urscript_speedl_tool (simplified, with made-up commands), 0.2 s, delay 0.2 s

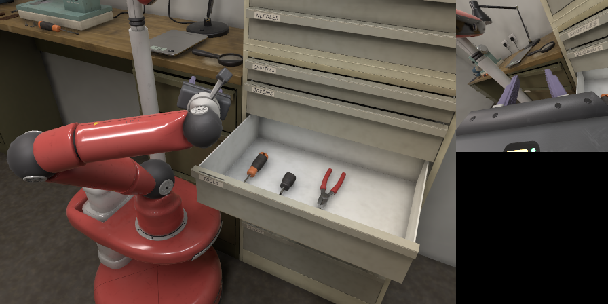R -59 384 811, -3 8 100, 94 34 1, 52. Camera 1301, 0 59 81, 100 1 0

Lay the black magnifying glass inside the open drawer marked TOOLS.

speedl(in_tool([0.022, -0.086, 0.166, 0.22, -0.46, -0.47]), a=5)
rq_move(134)
